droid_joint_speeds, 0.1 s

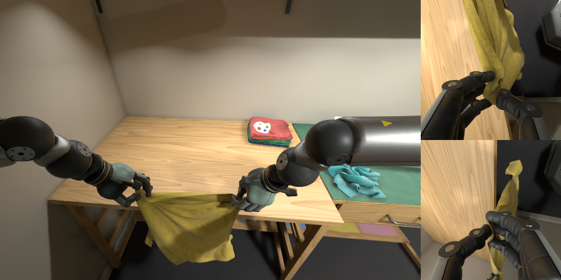R joints 115 43 -109 132 -55 -7 -6, 477 -74 170, 33 34 -88, -94 0 -35, 0, tips 0 -6 143, 23 2 144, 0 11 148, -23 3 144. L joints 125 68 -120 133 -58 1 131, 481 225 170, 34 -31 -89, -84 33 -43, 0, tips 0 4 142, 23 -3 144, 0 -12 147, -23 -3 144. Torso joints 661. Base. Head 2 36. Camera 142 5 623, 81 3 -59, 4 -100 0

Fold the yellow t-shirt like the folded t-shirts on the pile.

[-0.11, -0.04, -0.04, -0.03, 0.03, -0.11, -0.03, 1.00, 0.000, 0.000, 0.000, 0.000, 0.000, 0.000, 0.000, 0.000, 0.000, 0.000, 0.000, 0.000, -0.13, 0.00, -0.05, -0.04, 0.09, -0.07, -0.10, 1.00, 0.000, 0.000, 0.000, 0.000, 0.000, 0.000, 0.000, 0.000, 0.000, 0.000, 0.000, 0.000, 0.001, 0.000, 0.000, 0.00, 0.00, 0.00]
